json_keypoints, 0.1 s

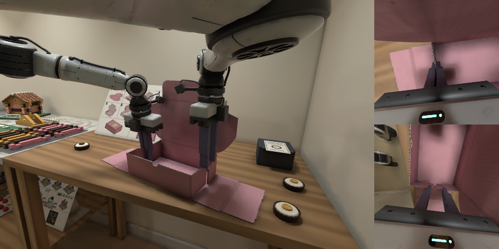R 616 -182 84, 7 0 -100, 100 2 7, 36. L 623 51 23, 18 0 -98, 2 -100 0, 3. Base. Camera 181 -379 301, 83 51 -24, 53 -84 4
{"right": {"points": [608.1, -182.2, 203.5, 588.3, -182.6, 81.9, 644.2, -181.5, 85.7]}, "left": {"points": [601.3, 51.0, 141.2, 622.8, 40.0, 23.1, 622.4, 62.7, 23.1]}, "base": [0.0, 0.0, 0.000]}

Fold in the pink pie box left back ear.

{"right": {"points": [617.7, -181.9, 198.8, 590.1, -182.0, 78.8, 645.8, -181.4, 78.9]}, "left": {"points": [601.2, 51.2, 135.4, 622.0, 21.1, 17.1, 620.8, 82.7, 17.2]}, "base": [0.1, 0.1, 0.000]}
